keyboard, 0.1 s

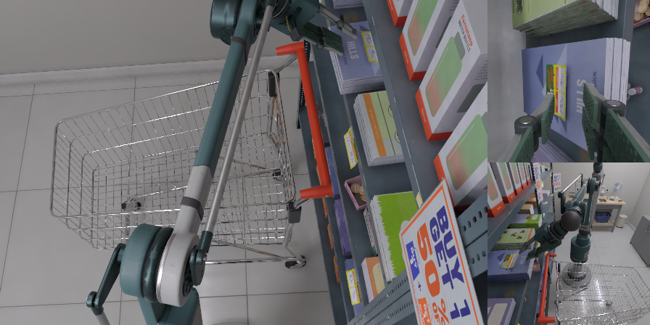R 189 1028 821, 76 65 -1, -65 75 -7, 38. Camera 2381, -6 91 42, 100 6 0

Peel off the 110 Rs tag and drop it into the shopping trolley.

> a16 s10 e1 l3
